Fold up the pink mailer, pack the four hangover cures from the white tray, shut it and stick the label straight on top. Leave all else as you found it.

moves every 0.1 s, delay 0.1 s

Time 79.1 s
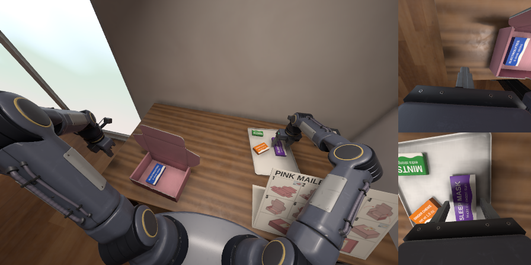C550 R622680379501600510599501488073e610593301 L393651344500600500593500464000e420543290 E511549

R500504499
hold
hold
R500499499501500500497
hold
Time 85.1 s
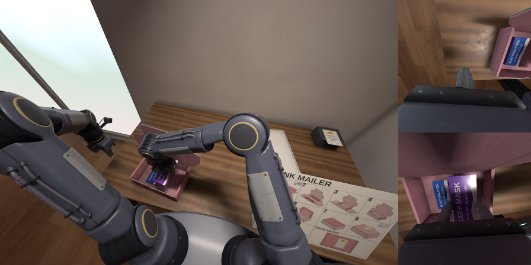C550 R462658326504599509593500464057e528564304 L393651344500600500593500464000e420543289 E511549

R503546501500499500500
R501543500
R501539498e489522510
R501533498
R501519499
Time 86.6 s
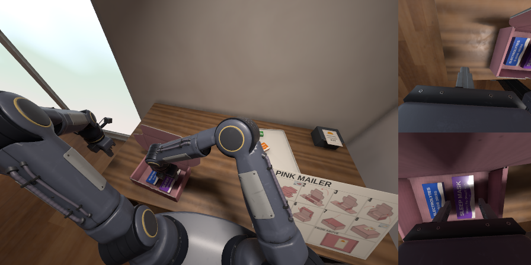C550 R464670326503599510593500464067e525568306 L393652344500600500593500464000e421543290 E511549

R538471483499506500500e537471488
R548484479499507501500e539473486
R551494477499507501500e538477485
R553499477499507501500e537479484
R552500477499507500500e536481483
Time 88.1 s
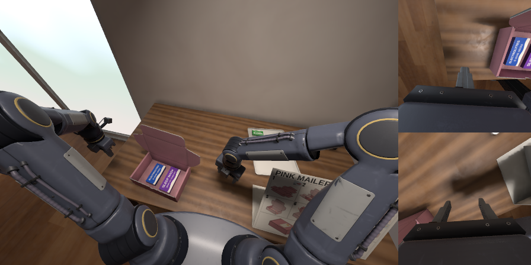C550 R533659322503600504575501434067e577546286 L393652344500600500593500464000e420543290 E511549

R542504536500507501500
R541503536500507501500
R542503535500507500500
R542504536500507500500
R541504535499507501500
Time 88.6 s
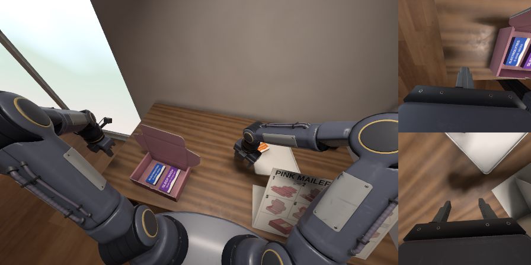C550 R555661342502600503565501424067e587553289 L393651344500600500593500464000e420543290 E511549

R542504536499507501500e515521513
R542503536500507500500e514523514
R541503536500507500500
R542504536500507500500
R541504536500507500500
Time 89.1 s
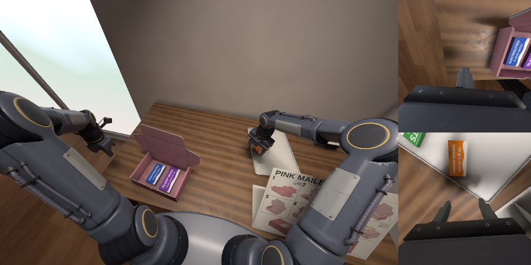C550 R576663361501600501555500417067e594563295 L393651344500600500593500464000e420543289 E511549

R536503531500507501500
R529502525500507501500
R517501514
hold
hold
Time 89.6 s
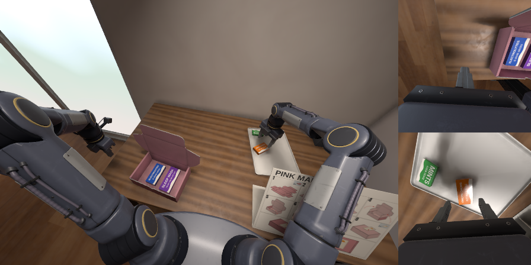C550 R593665375499600500545500411067e596575303 L393651344500600500593500464000e420543289 E511549

hold
hold
hold
R502512499
R504525499
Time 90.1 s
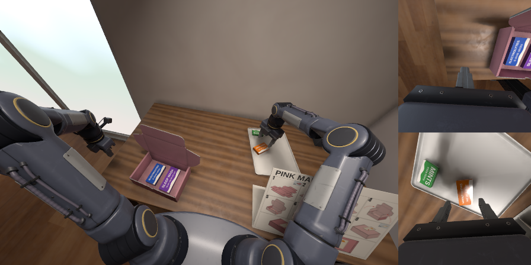C550 R593666375500600500545500411067e596575303 L393651344500600500593500464000e420543289 E511549

R504534499500501500500
R502532499
R500528499
R500522499e503515506
R500512499e503510503
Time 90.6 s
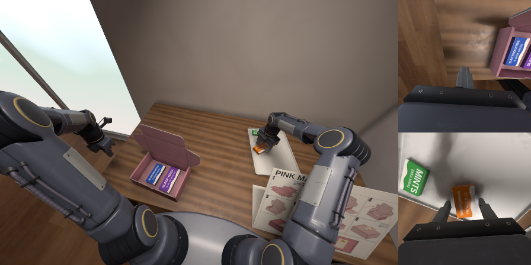C550 R594681375500600500545500411067e597582307 L393651344500600500593500464000e420543289 E511549

hold
hold
R500498499500500500497
R500499499
hold
hold
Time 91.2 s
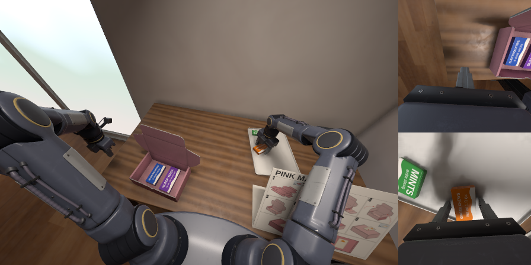C550 R594683375500600500545500411067e598584307 L393651344500600500593500464000e420543289 E511549

R500499499500500500497
hold
R500499499500500500497
hold
R501500500500500500497
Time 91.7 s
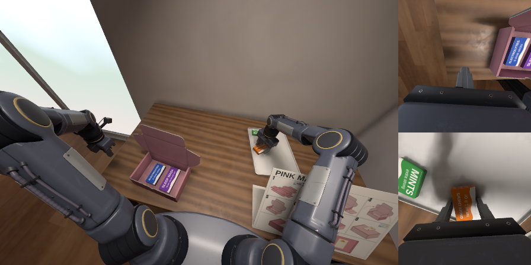C550 R594683375500600500545500411058e598585307 L393651344500600500593500464000e420543289 E511549

hold
R500499499500500500497
hold
R500499499501500500497
hold
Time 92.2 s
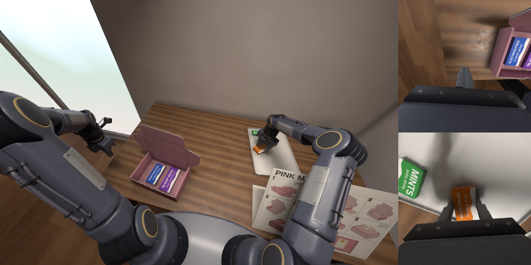C550 R594683375500600500545500411052e597585307 L393651344500600500593500464000e420543289 E511549

R500500499500500500497
hold
R500497499
R500482499
R499464498
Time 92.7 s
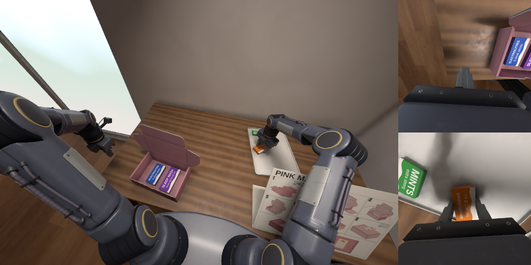C550 R594683375500600500545500411049e597584307 L393651344500600500593500464000e420543289 E511549

R493451493
R486450486
R474460476500497500500
R464476467500494500500e496469479
R457488462500492500500
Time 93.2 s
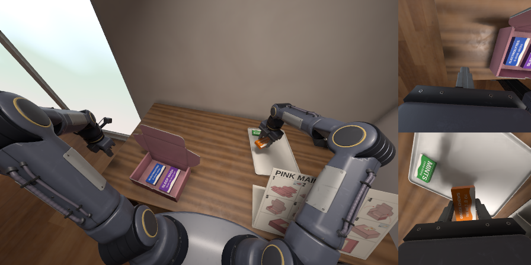C550 R588662370500600500546500411049e595569299 L393651344500600500593500464000e420543289 E511549

R456494460500491500500
R457497460499491500500
R455497460499492500500
R456497461500492501500
R456498461500492501500
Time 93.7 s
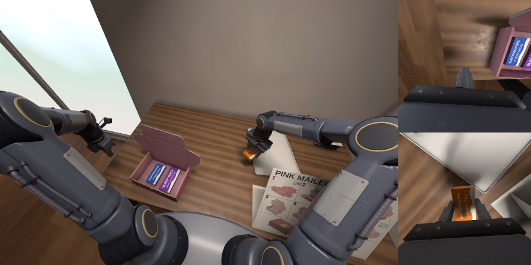C550 R566659350501600500559500419049e591556290 L393651344500600500593500464000e420543290 E511549

R456498459500492501500e489488491
R456497460500492500500e488490494
R457497460499492500500
R456497461499492500500
R456498461500492500500
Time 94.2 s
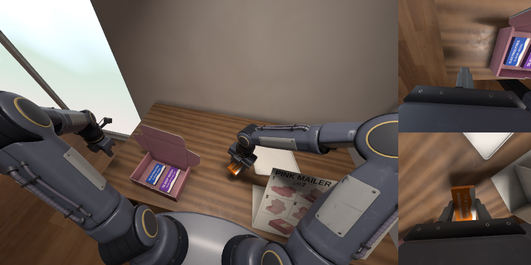C550 R543658330500600500570500428049e584549286 L393651344500600500593500464000e420543290 E511549

R457497461500492501500
R454497462500491501500
R453498467500492500500
R449499478500492500500
R445499489499492501500e466509522
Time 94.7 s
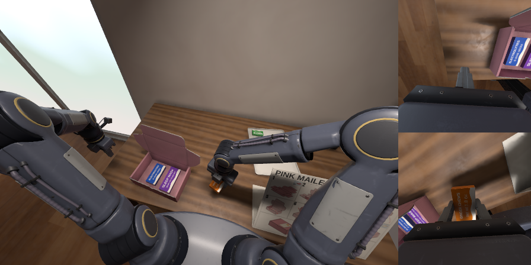C550 R519657312500600501580500439049e571545287 L393651344500600500593500464000e420543290 E511549

R444499504499492501500e465515527
R445500514500491500500e463519528
R447500520500491500500
R447501521500492501500
R446500521500492501500
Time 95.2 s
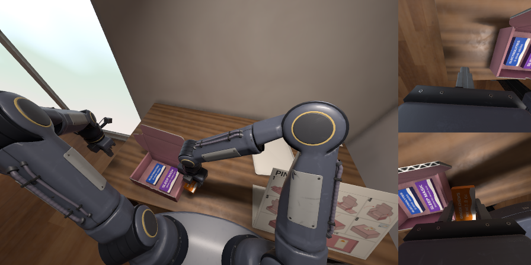C550 R491657314501600500588499452049e552552299 L393651344500600500593500464000e420543290 E511549

R447500521501492501500
R447500522501494501500e460527514
R446501523501496500500e457530512
R445501523e454532507
R448500521501499501500
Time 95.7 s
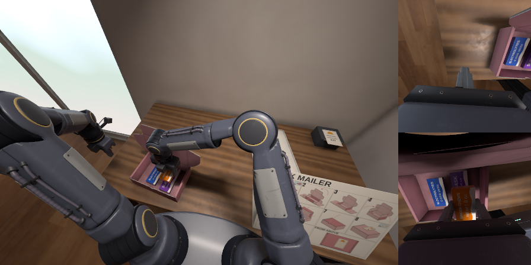C550 R463658326500600500593499463049e531566307 L393651344500600500593500464000e420543290 E511549

R454500518
R463499516
R478499510
hold
hold
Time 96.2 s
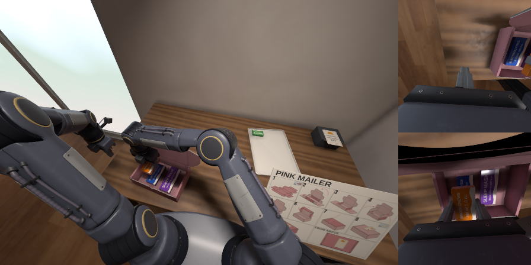C550 R442658334500600500593500464049e512579306 L393652344500600500593500464000e421543289 E511549

hold
R501499499500500500500
hold
R500507498
R500521498
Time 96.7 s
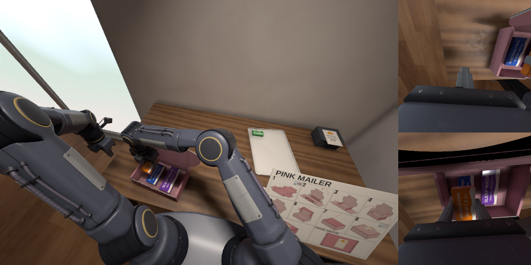C550 R441659335500600500593500464049e512580306 L393651344500600500593500464000e421543290 E511549

R501532498
R501537499
R501535499e496520506
R501529499
R501518499
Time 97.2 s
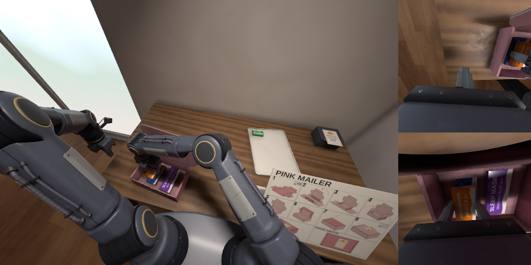C550 R441675334500600500593500464049e510586308 L393651344500600500593500464000e421543289 E511549

R501509499
R500501499500500500510
R500500499
hold
R501500499
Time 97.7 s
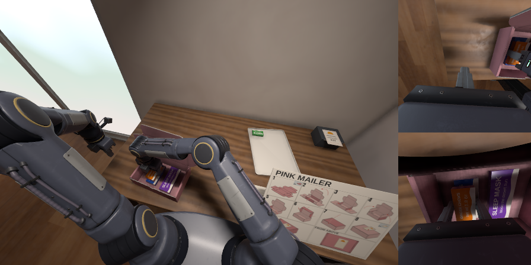C550 R441678334500600500593500464057e509589309 L393651344500600500593500464000e421543289 E511549

hold
hold
R501488499
R501468499
R508453496
R519450491
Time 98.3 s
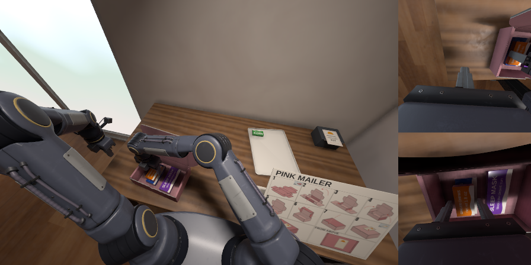C550 R442671334500600500593500464059e510586308 L393651344500600500593500464000e421543289 E511549

R533462485501500500500e534461498
R545476481503500499500e541461497
R552490477504499499500e542464495
R555496476504498498500
R555499476504498498503
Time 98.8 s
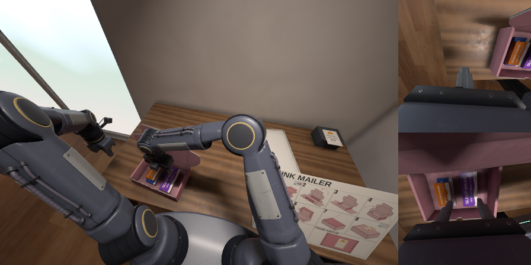C550 R461657326500600504594501465059e527566306 L393651344500600500593500464000e421543289 E511549

R555500476504499498500
R555500476504499499506e536475484
R555499476503499499500
R555499476503499498500
R555499477504499498500
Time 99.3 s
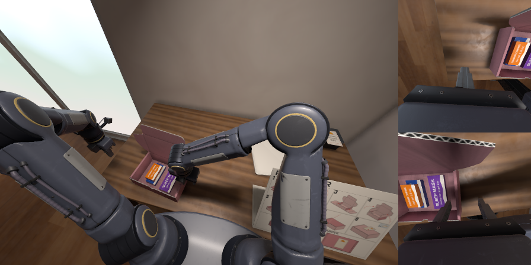C550 R489657315502599511594502467065e546552297 L393652344500600500593500464000e420543290 E511549

R555500482504498498505
R556501491504498498500e535487478
R554501505504499498503
R550502521504499499500
R545502534504499499500
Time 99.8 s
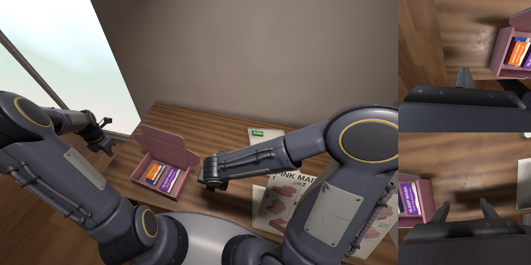C550 R517657311505598519595501469073e563543285 L393651344500600500593500464000e420543290 E511549

R540503541504499498500
R537502544504499498505
R536502544504498498500
R537502544505498499500
R537502544505499499500
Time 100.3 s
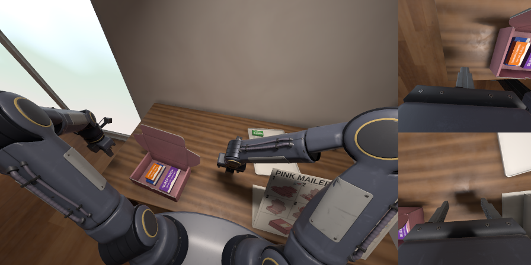C550 R536659333506596526596501472078e575545285 L393651344500600500593500464000e420543290 E511549

R537502545505499499500e517513510
R536503544504499498500e517515512
R537502544504499498500
R536502543505499499500
R537502545505499499500
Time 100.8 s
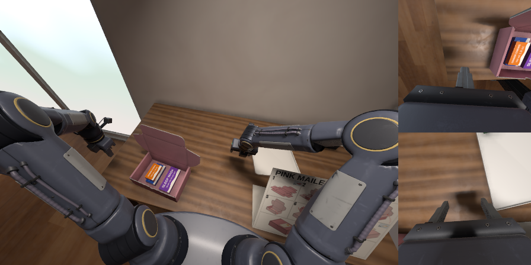C550 R555660356508594532597501474078e583551289 L393651344500600500593500464000e420543290 E511549

R536502545505498499500
R536502545505498498500
R537502544505499499500
R536502543504499499500
R536502544505499499500e516529515
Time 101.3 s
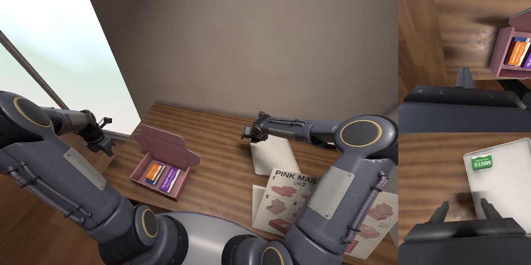C550 R574662380509591540597501477078e590561296 L393651344500600500593500464000e420543289 E511549

R536502544505499498500
R536502544505499499500
R533502541505498499500
R530502536505498499500
R520500524504499499500
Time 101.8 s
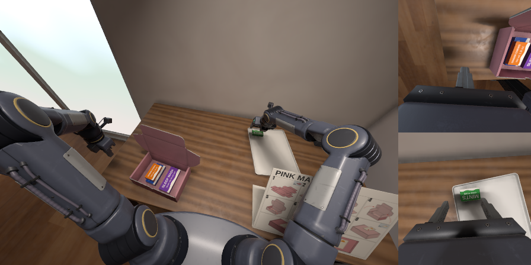C550 R592664402509588547598501479078e597577304 L393651344500600500593500464000e420543289 E511549

R509499511
hold
hold
R500499499
R501506500500500500507
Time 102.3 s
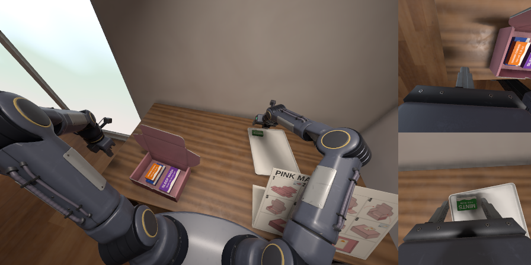C550 R596664407510587549598500480078e598582306 L393651344500600500593500464000e420543289 E511549

R503518501500499500500
R504529501500498500500
R503533500500497500500
R501531500
R501525499e502518505
